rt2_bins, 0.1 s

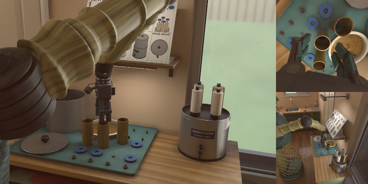R 747 -47 158, -1 0 -100, 77 63 -1, 68. Base. Camera -292 -593 631, 89 33 -30, 36 -93 3

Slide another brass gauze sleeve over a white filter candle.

0 128 128 127 128 128 128 99 128 128 128
